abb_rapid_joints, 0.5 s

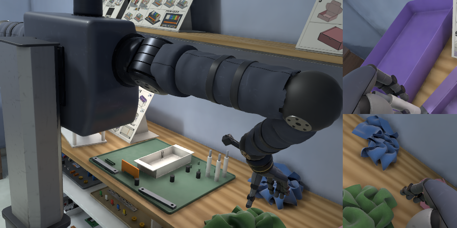R joints 54 95 -99 129 13 -42 87, 359 -403 152, 0 0 -100, 98 -19 0, 96, tips 15 -12 123, 21 106 124, 4 106 125, -13 107 122, -28 104 102. L joints 13 90 -42 74 58 -38 65, 414 746 186, 0 3 -100, -55 -84 -3, 10, tips 14 -35 124, 23 -59 125, 6 -60 125, -10 -43 56, -22 -42 51. Torso joints 830. Base. Camera -450 -694 653, 74 60 -31, 65 -76 8
T_ROB_R: MoveAbsJ [54.1,94.9,-98.6,129.1,13.2,-41.9,87.4], vmax, fine, tool0;
T_ROB_R: g_MoveTo 96.0;
T_ROB_R: Set_thumb [15.0,-12.0,123.1];
T_ROB_R: Set_index [21.1,105.6,124.2];
T_ROB_R: Set_middle [4.0,106.2,125.3];
T_ROB_R: Set_ring [-12.5,106.7,121.6];
T_ROB_R: Set_little [-28.1,104.4,102.2];
T_ROB_L: MoveAbsJ [12.8,89.8,-41.6,73.6,58.5,-37.9,65.0], vmax, fine, tool0;
T_ROB_L: g_MoveTo 10.0;
T_ROB_L: Set_thumb [14.5,-34.6,124.2];
T_ROB_L: Set_index [23.5,-59.2,125.1];
T_ROB_L: Set_middle [6.0,-60.1,125.3];
T_ROB_L: Set_ring [-10.1,-43.2,55.9];
T_ROB_L: Set_little [-21.8,-42.0,50.9];
Set_torso [830.0];
Set_base [0.0,0.0,0.0];

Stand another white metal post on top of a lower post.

T_ROB_L: MoveAbsJ [12.6,88.0,-41.8,72.4,56.8,-37.2,65.6], vmax, fine, tool0;
T_ROB_L: g_MoveTo 0.0;
T_ROB_L: Set_thumb [15.3,-47.5,120.2];
T_ROB_L: Set_index [22.5,-53.5,123.4];
T_ROB_L: Set_middle [6.1,-51.0,121.7];
T_ROB_L: Set_ring [-10.4,-43.0,55.6];
T_ROB_L: Set_little [-21.4,-41.8,51.1];
Set_base [0.0,0.1,0.0];
